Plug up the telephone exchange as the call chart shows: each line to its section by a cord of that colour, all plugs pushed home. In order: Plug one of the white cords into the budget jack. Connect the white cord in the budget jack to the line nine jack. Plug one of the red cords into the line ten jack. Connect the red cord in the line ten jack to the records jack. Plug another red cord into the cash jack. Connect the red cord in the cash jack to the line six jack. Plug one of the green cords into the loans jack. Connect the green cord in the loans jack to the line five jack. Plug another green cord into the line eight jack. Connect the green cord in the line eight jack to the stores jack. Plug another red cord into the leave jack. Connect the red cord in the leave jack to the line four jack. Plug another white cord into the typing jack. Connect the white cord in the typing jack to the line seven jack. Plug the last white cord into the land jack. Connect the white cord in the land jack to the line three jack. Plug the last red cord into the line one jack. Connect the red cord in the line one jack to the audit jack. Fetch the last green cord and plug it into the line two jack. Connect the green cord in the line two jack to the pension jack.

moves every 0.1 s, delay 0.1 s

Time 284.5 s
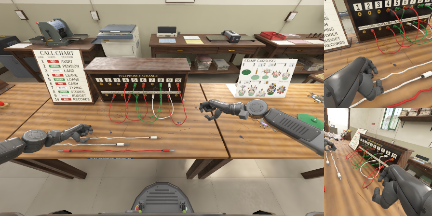C547 R553611347448585501445466576007t517531606i518563608m507544574r490541566l479539560e635570263 L396641329551586501502501400007t517469606i518437608m507456574r490460566l478461559e366556241 E500546

L500499500 B500438501
B500435501
L501499501 B500435500
B500435500
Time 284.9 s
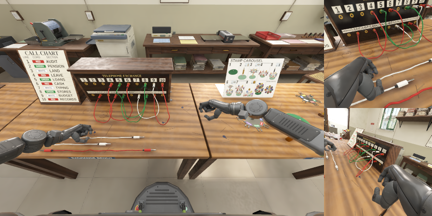C547 R553611347448585501445466576007t517531606i518563608m507544574r490541566l479539560e635570264 L395641329551586501502501400007t517469606i518437608m507456574r490460566l478461559e366556241 E500546

B500438500
B499442500
B499449500
B500455500
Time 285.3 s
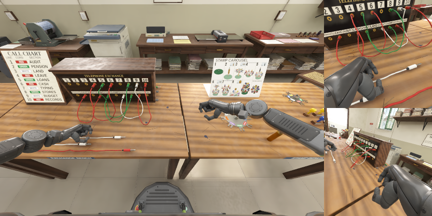C547 R552611347447585501445465576007t517531606i518563608m507544574r490541566l479539560e633570264 L394641329550586501502500400007t517469606i518437608m507456574r490460566l478461559e364556241 E500546

B500463500
B500472500
B500483500
B500492500
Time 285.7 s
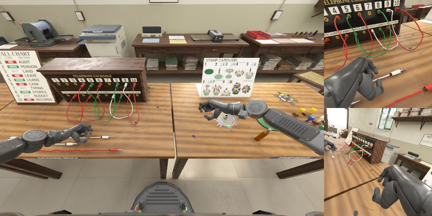C547 R552611347447585501445465576007t517531606i518563608m507544574r490541566l479539560e630570264 L394641329550586501502501400007t517469606i518437608m507456574r490460566l478461559e362556241 E500546

hold
hold
hold
hold
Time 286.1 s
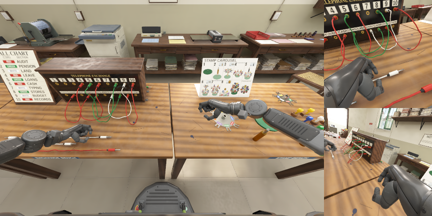C547 R552611347448585501445466576007t517531606i518563608m507544574r490541566l479539560e632570264 L395642329551586501502500400007t517469606i518437608m507456574r490460566l478461559e363556241 E500546

hold
L509503502
L516508504
L521512506
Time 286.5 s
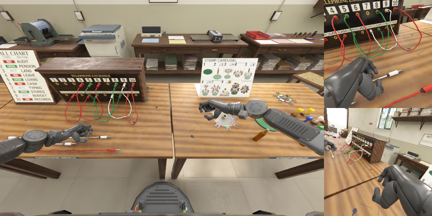C547 R552611347447585501445466576007t517531606i518563608m507544574r490541566l479539560e631570264 L397642329551586501502500400007t517469606i518437608m507456574r490460566l478461559e363558243 E500546

L520512506
L515512504
L509512502
L503513501
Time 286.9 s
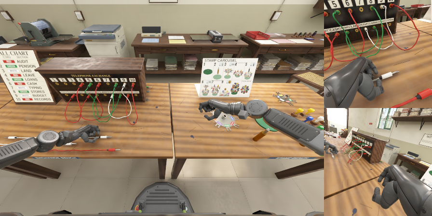C547 R552611347448585501445466576007t517531606i518563608m507544574r490541566l479539560e631570264 L404648331551586501502501400007t517469606i518437608m507456574r490460566l478461559e364562246 E500546

L500511500
L500506500
L500502500
hold
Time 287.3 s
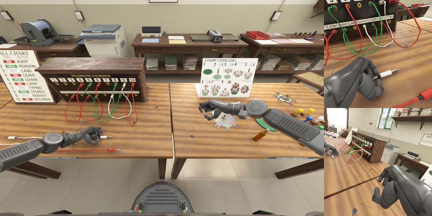C547 R552611347448585501445466576007t517531606i518563608m507544574r490541566l479539560e631570264 L404651332551586502502501400007t518469606i518437607m507456574r490460566l478461559e364564247 E500546

L500502500499500500500t499498501i500502501
Lt500496501i501504501
Li501505500
L501502499t499496500i500505500
